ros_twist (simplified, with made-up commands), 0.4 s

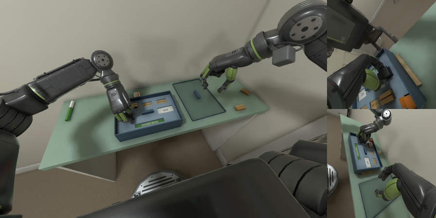R 343 -277 1001, 0 -1 -100, 70 71 -1, 35, tips 15 22 125, 24 72 125, 7 72 125, -10 40 66, -21 39 59. L 406 61 865, 4 -23 -97, 100 -1 4, 28, tips 16 -26 124, 24 -70 125, 7 -70 125, -10 -43 56, -22 -42 51. Base. Head -15 52. Camera 94 -22 1263, 59 -16 -79, -27 -96 0

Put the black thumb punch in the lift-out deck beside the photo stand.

right_twist: {linear: {x: 0.000, y: 0.000, z: 0.000}, angular: {x: 0.00, y: 0.00, z: 0.00}}
right_gripper: {position: 0.035}
right_thumb: {thumb_x: 0.000, thumb_y: 0.000, thumb_z: 0.000}
right_index: {index_x: 0.000, index_y: 0.000, index_z: 0.000}
right_middle: {middle_x: 0.000, middle_y: 0.000, middle_z: 0.000}
right_ring: {ring_x: 0.000, ring_y: 0.000, ring_z: 0.000}
right_little: {little_x: 0.000, little_y: 0.000, little_z: 0.000}
left_twist: {linear: {x: 0.003, y: 0.003, z: 0.001}, angular: {x: 0.00, y: 0.00, z: 0.00}}
left_gripper: {position: 0.014}
left_thumb: {thumb_x: 0.000, thumb_y: 0.000, thumb_z: 0.000}
left_index: {index_x: 0.000, index_y: 0.000, index_z: 0.000}
left_middle: {middle_x: 0.000, middle_y: 0.000, middle_z: 0.000}
left_ring: {ring_x: 0.000, ring_y: 0.000, ring_z: 0.000}
left_little: {little_x: 0.000, little_y: 0.000, little_z: 0.000}
cmd_vel: {linear: {x: 0.000, y: 0.000}, angular: {z: 0.000}}
head: {pan: 0.00, tilt: 0.00}
